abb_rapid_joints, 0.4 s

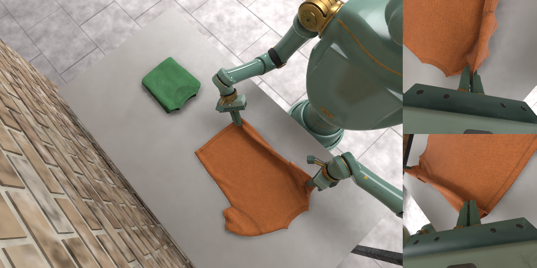R joints 7 11 13 111 100 -130 -165, 398 -228 870, 18 62 -76, 64 -66 -39, 3. L joints 61 45 -89 128 70 -97 28, 366 149 870, 27 -6 -96, -96 -6 -26, 4. Torso joints 364. Base. Camera 729 3 1979, -16 -26 -95, -74 67 -6
T_ROB_R: MoveAbsJ [6.8,11.3,13.2,110.5,100.1,-130.2,-164.8], vmax, fine, tool0;
T_ROB_R: g_MoveTo 3.0;
T_ROB_L: MoveAbsJ [60.7,45.3,-89.1,127.5,70.3,-97.2,27.5], vmax, fine, tool0;
T_ROB_L: g_MoveTo 4.0;
Set_torso [363.6];
Set_base [0.0,0.0,0.0];

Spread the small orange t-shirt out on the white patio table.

T_ROB_R: MoveAbsJ [-1.3,11.7,13.7,113.6,101.7,-130.3,-166.9], vmax, fine, tool0;
T_ROB_R: g_MoveTo 5.0;
T_ROB_L: MoveAbsJ [56.0,44.5,-93.4,130.9,67.9,-101.5,33.9], vmax, fine, tool0;
T_ROB_L: g_MoveTo 1.4;
Set_base [0.3,0.0,0.0];
